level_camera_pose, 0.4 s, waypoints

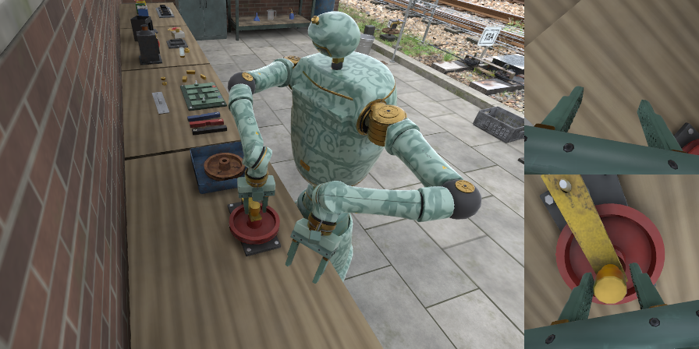R 6 742 742, 0 100 0, 99 0 15, 47. L 133 709 493, -26 90 -35, -80 0 60, 72. Base. Camera 842, 2 63 78, 100 -4 0
R502686436500600500599500515047 L533677373474590465420500560072 B500500500

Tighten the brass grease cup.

R502685436500600500558500581047 L533677373473590465420500561072
